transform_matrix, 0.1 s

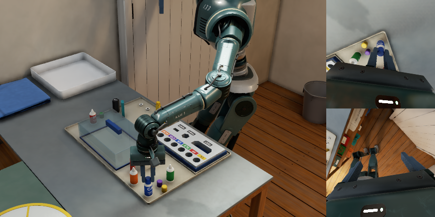R 306 -295 350, 0 0 -100, 0 -100 0, 110. L 372 694 82, 0 0 -100, 100 5 0, 19. Base. Camera 353 1710 985, -2 -85 -53, -100 3 0
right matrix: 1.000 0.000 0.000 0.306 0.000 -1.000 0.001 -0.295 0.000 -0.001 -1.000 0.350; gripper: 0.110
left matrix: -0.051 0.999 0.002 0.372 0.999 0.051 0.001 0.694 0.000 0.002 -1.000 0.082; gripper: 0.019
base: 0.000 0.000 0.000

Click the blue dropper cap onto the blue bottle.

right matrix: 1.000 0.000 0.000 0.306 0.000 -1.000 0.000 -0.294 0.000 0.000 -1.000 0.350
left matrix: -0.051 0.999 0.000 0.372 0.999 0.051 0.001 0.695 0.001 0.000 -1.000 0.082; gripper: 0.032
